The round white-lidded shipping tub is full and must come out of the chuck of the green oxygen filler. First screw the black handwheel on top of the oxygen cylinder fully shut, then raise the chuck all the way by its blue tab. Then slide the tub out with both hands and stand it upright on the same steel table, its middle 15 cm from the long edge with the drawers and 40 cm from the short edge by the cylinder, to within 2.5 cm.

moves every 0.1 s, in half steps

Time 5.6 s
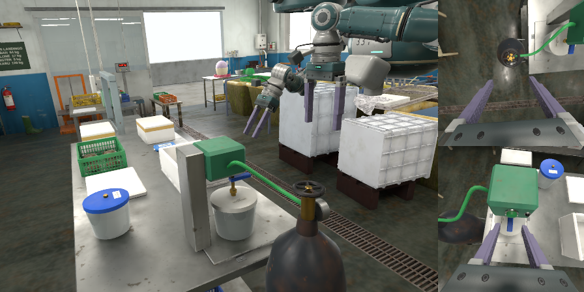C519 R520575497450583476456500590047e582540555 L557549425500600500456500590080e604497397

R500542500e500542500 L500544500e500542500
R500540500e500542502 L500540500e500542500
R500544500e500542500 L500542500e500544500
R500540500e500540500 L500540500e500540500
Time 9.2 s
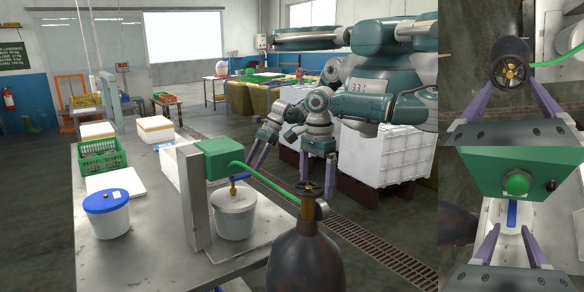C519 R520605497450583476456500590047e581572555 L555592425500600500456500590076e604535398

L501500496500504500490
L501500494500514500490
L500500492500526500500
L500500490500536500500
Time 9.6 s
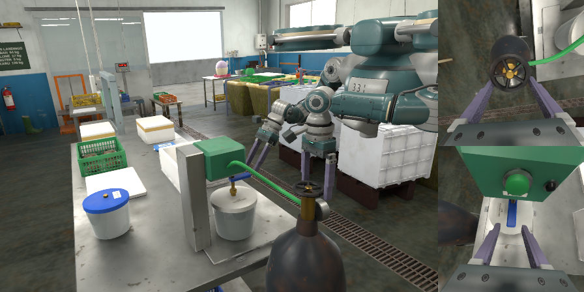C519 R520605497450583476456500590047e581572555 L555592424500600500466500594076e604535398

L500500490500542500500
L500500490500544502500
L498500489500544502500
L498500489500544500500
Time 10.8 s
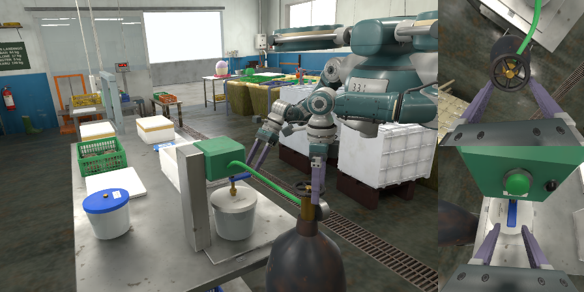C519 R520605497450583476456500590047e581572555 L555592420500600500549500587076e605533396

L493500494502544500500
L491500494500544500500
L491500496500544500500
L491500496502544500500
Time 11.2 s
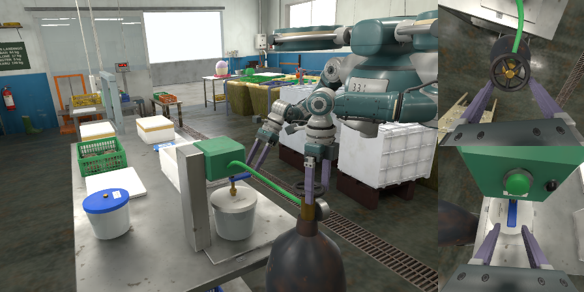C519 R520605497450583476456500590047e581572555 L554592418500600500571500570076e605533396

L491500496502544500500
L490500498502544500500
L490500498502544500500
L490500498502544500500
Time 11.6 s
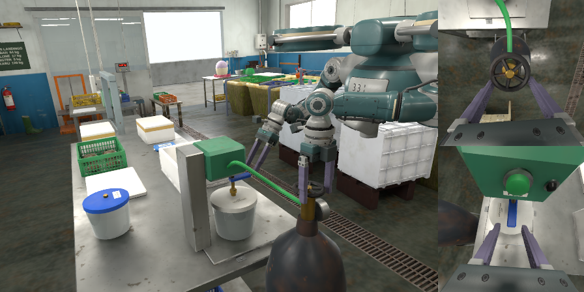C519 R520605497450583476456500590047e581572555 L553592417500600500588500548076e604532396

L490500500500546500500
L492500500500546500500
L491500502502544500500
L491500502502544500500
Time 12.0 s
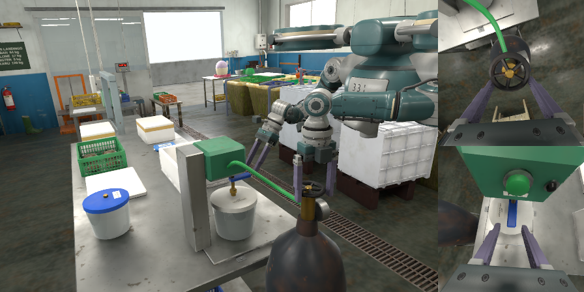C519 R520605497450583476456500590047e581572555 L551592416500600500598500521075e604532397

L491500504502544500500
L491500504502544500500
L490500506502546500500
L492500506500546500500
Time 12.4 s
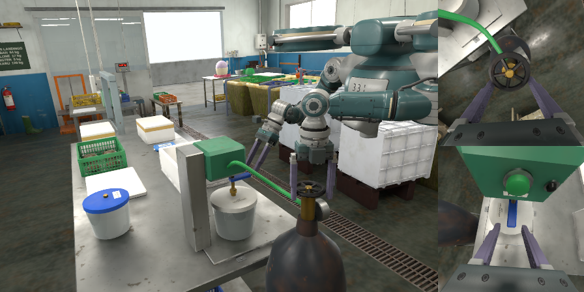C519 R520605497450583476456500590047e581572555 L550592416500600500600500492075e603532398

L492500506500546500500
L494500509502544500500
L494500509502544500500
L494500509502546500500
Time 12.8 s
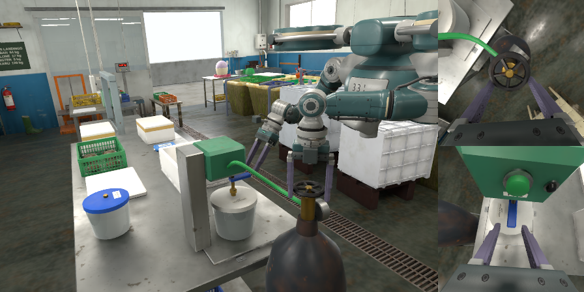C519 R520605497450583476456500590047e581572555 L548592416500600500594500465075e601531400

L496500509500546500500
L495500511500546500500
L497500512500546498500
L497500512502546498500
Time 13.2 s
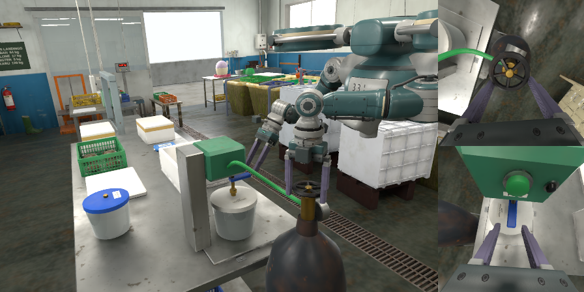C519 R520605497450583476456500590047e581572555 L546592417499600499580500440075e600531402

L499500512502546498500
L499500512500546498500
L501500513500546498500
L501500513500546498500
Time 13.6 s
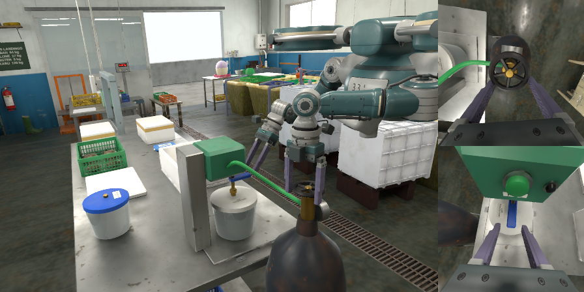C519 R520605497450583476456500590047e581572555 L545592419499600500560500420075e599531403

L504500511500544498500
L504500511500540498500
L506500510500534498500
L506500508500528498500
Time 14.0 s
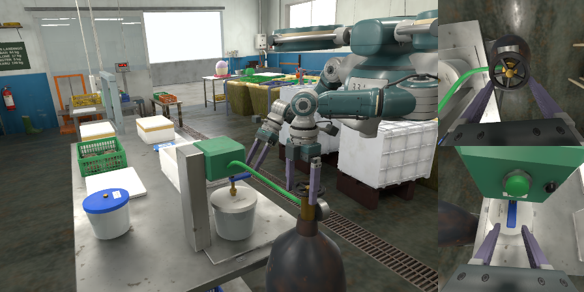C519 R520605497450583476456500590047e581572555 L544592420499600500540500408075e598531404

L507500506500522498500
hold
L509500504
hold
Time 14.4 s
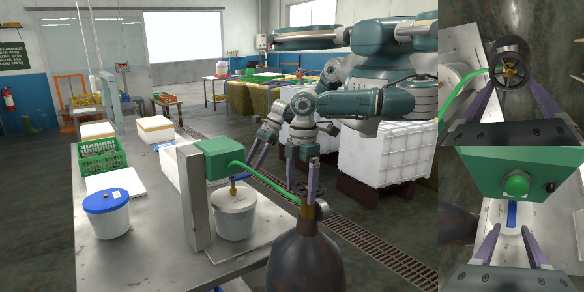C519 R520605497450583476456500590047e581572555 L544592420499600500536500407075e598531405

hold
L505500503500504498500
L502500500500500500510
L500500500
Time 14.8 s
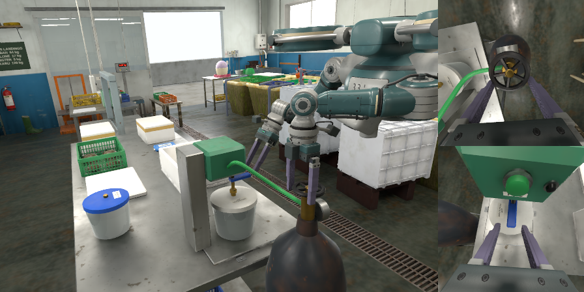C519 R520605497450583476456500590047e581572555 L544592420499600500537500407075e598531405

hold
hold
hold
hold
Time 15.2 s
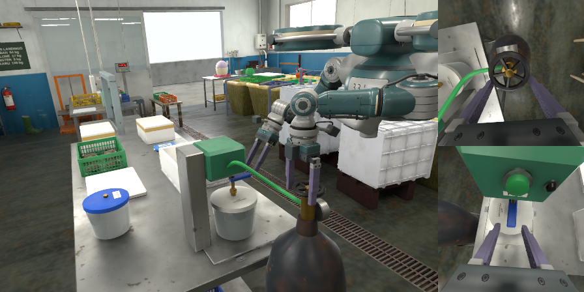C519 R520605497450583476456500590047e581572555 L544592420499600500536500407080e598530405

R498502500500500500497
R493512496 L498494500
R485524493 L494486499500500498500
R478534489 L494470499
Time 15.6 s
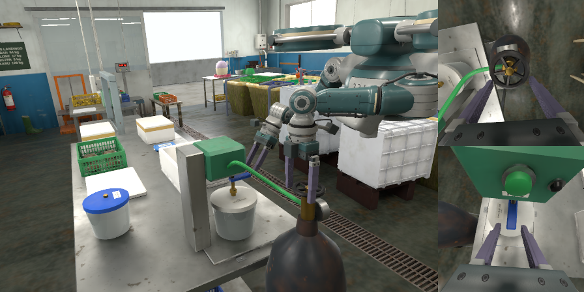C519 R518608496450583476456500590044e581572553 L543590420500600500536500407080e598530405

R472540487500500500495 L496454499
R474538488 L500444498500504500500
R481530492 L502444500500508500500
R491516496 L502466502
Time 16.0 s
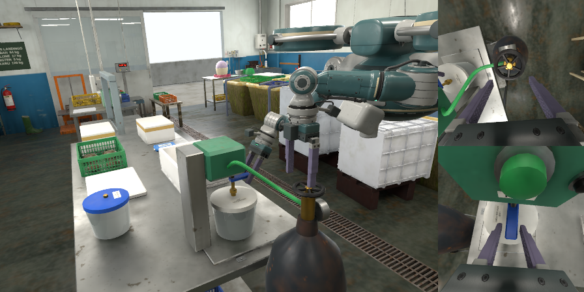C519 R513616494450583476456500590040e580574549 L543579420499600500533500406080e597524406

R496504499 L500488502
hold
R500498500500500500460
R500500500
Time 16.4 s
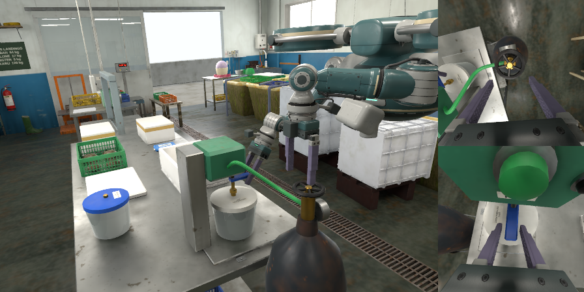C519 R513616493450583476456500590040e580574549 L543578420500600500533500406080e597523406

hold
hold
hold
hold
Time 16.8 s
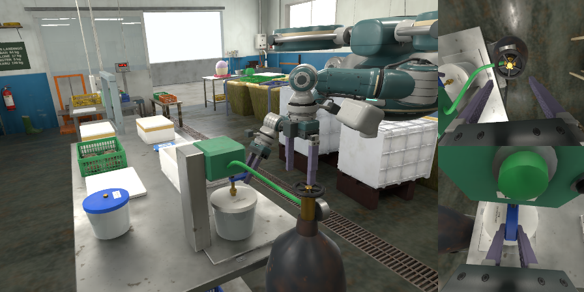C519 R513616494450583476456500590024e580574549 L543578420500600500533500406080e597523406

hold
hold
R500498500
R500488500
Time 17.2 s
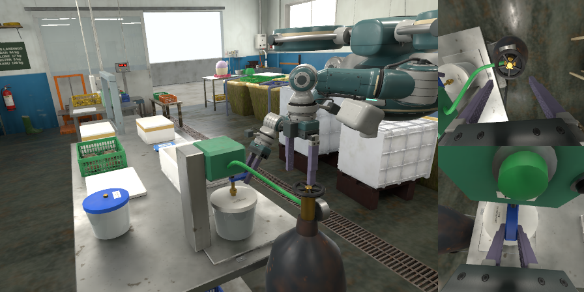C519 R513616494450583476456500590024e580574549 L543578420500600500533500406080e597523406

R500476500
R500468500
R500468500
R500474500
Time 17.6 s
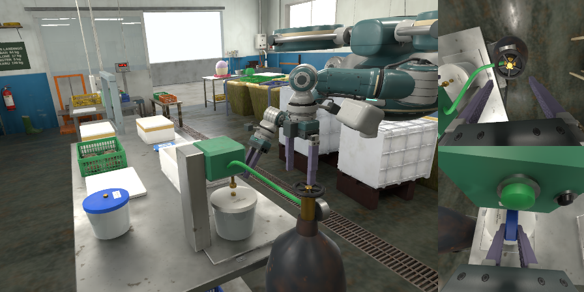C519 R513610494450583476456500590024e578573549 L543578420500600500533500406080e597523406

R500480500
hold
hold
hold
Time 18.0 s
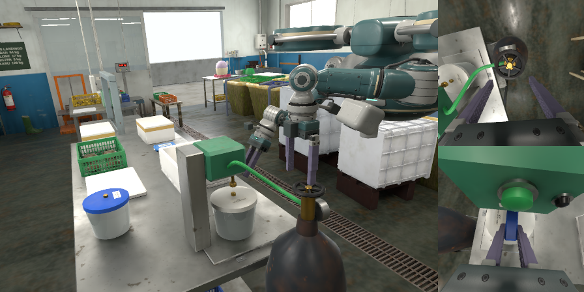C519 R513609494450583476456500590024e577572549 L543578420500600500533500406080e597523406

R500488500500500502522
hold
hold
hold
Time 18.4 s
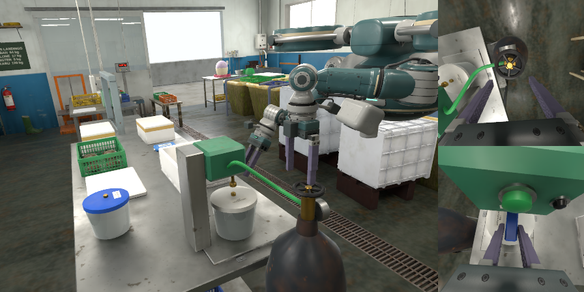C519 R513608493449583475456500590034e577572550 L543578420500600500533500406080e597523406

hold
hold
hold
hold
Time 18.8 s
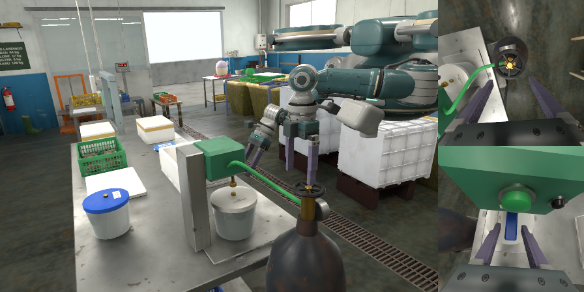C519 R513608494449583476456500590046e577572550 L543578420500600500533500406080e597523406

R509498504 L500500502500498500500
R523496509 L500500510502494502500
R538494521500498498500 L499500520500484508500
R551488530502494498500 L497498530499476512500
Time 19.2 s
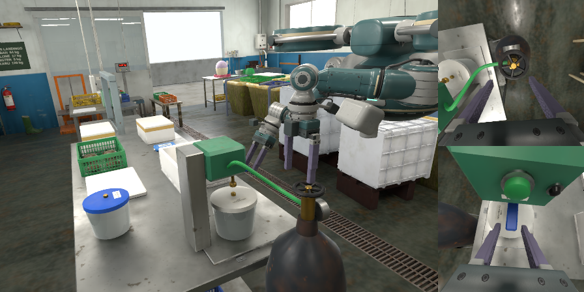C519 R519607497450583475455500589046e580572553 L543578423496600500541501409080e598524405

R541484536504488501503 L497498538501470515500
R517480533508478502500 L497500540502468517500
R495478530512470501505 L495500540502468517500
R483476529512466501500 L493498539504468517500
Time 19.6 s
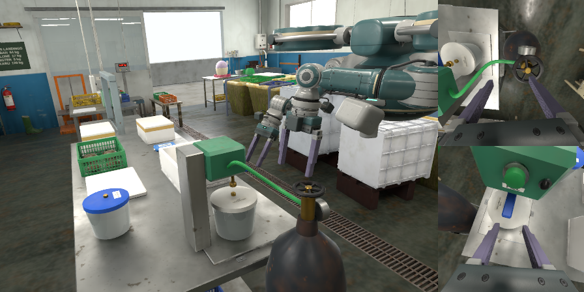C519 R522602504454584472440493580051e582565563 L542578431484599498560509420080e599524403

R479476528512466503503 L493498539504466517500
R482476527512466503500 L493498539505466515500
R480476524512466503500 L491498539507468516500
R477474521510464502500 L489498539508468518500
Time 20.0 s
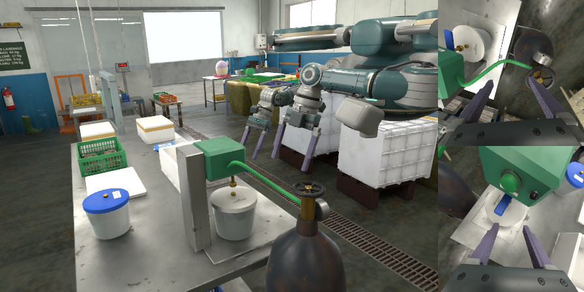C519 R517597509460586468422486561054e578555569 L540577440472596497576520438080e598525404

R478476517509464504505 L490498537508470518500
R478476517509464504500 L487498538510470519500
R478476517509466504500 L486498536511468517500
R476474515507466506500 L486498536512468517500
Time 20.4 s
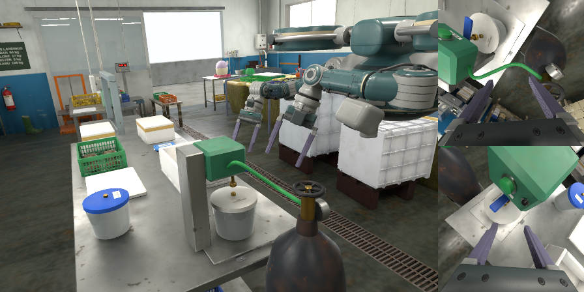C519 R512592513466587464409480538059e574548571 L537577448460591495584535458080e597526407

R476476513507464506504 L486498534512470517500
R475478511507464506500 L484498535512472519500
R473476508507464506503 L482498535514472520497
R474476504507464506500 L482498533514472518500
